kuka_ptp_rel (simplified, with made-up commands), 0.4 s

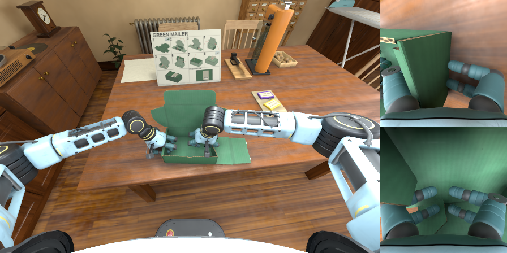R joints 76 32 -96 105 63 -72 -10, 457 -51 16, 21 10 -97, 1 99 10, 17, tips 19 -17 107, 19 16 107, -19 15 107, -19 -15 107. L joints 58 49 -80 105 83 -60 -42, 432 94 -3, -1 -45 -90, 3 89 -45, 11, tips 19 14 106, 19 -13 105, -19 -13 106, -19 12 105. Torso joints 625. Base. Head 0 52. Camera 126 0 558, 62 0 -78, 0 -100 0

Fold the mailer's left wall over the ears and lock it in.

R: PTP_REL {A1 3.62, A2 6.50, A3 3.43, A4 6.69, A5 4.68, A6 -3.67, A7 -1.76}
R: GRIP(29.0)
R: SET_thumb({thumb_x 0.0, thumb_y -5.0, thumb_z 1.9})
R: SET_index({index_x 0.0, index_y 5.7, index_z 1.8})
R: SET_middle({middle_x 0.0, middle_y 7.6, middle_z 2.5})
R: SET_ring({ring_x 0.0, ring_y -6.7, ring_z 1.6})
L: PTP_REL {A1 1.40, A2 -0.59, A3 -0.40, A4 0.81, A5 -1.44, A6 -2.33, A7 2.39}
L: GRIP(23.7)
L: SET_thumb({thumb_x 0.0, thumb_y 8.8, thumb_z 3.6})
L: SET_index({index_x 0.0, index_y -8.4, index_z 3.7})
L: SET_middle({middle_x 0.0, middle_y -9.1, middle_z 3.2})
L: SET_ring({ring_x 0.0, ring_y 9.7, ring_z 3.9})
